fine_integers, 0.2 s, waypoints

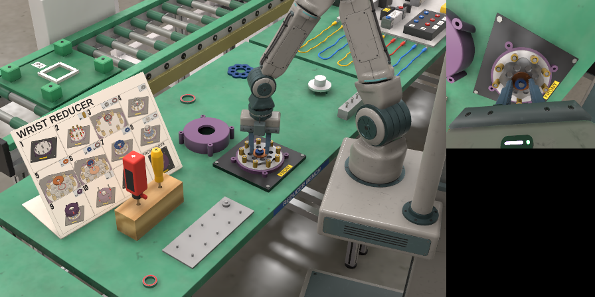R 393 1 52, 0 0 -100, -98 -22 0, 34. Base. Camera -5 1446 1152, 27 -76 -59, -94 -33 0
39267,112,5210,-24532,19620,74,3365,0,0,0

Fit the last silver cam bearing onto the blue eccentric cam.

39450,1267,6986,-24521,19625,63,5165,6,0,-1
